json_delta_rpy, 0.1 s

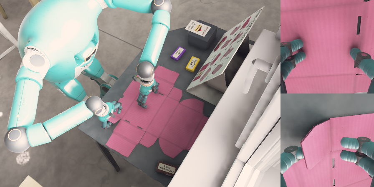R 406 -183 23, 1 27 -96, -1 96 27, 40, tips 0 -30 130, 12 28 131, -12 28 131. L 498 -13 18, 0 -1 -100, 13 99 -1, 77, tips 0 48 145, 12 -48 146, -12 -45 146. Base. Camera 916 -529 1185, -35 38 -86, 84 53 -11

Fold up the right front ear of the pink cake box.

{"right": {"position": {"x": 0.0, "y": 8.8, "z": 7.1}, "rotation": {"roll": 0.8, "pitch": 0.0, "yaw": 0.0}, "grip": 0.31}, "left": {"grip": 0.59}}
